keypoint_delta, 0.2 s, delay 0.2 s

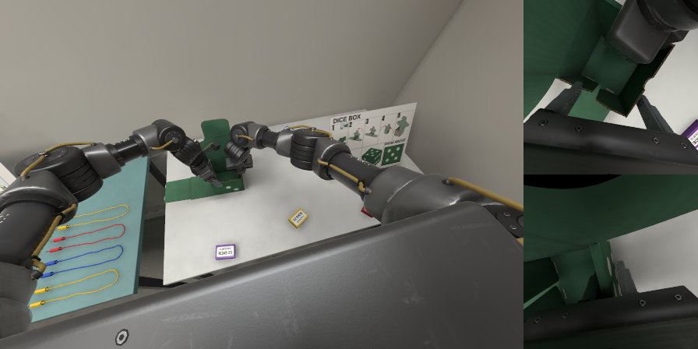R -101 710 486, -6 97 24, 98 1 20, 24. L -204 649 422, 19 96 18, 49 7 -87, 95. Base. Camera 765, 0 84 55, 100 0 0

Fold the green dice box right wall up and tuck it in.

R498500504508502492499502490 L499509502499497495504505487 B500500500
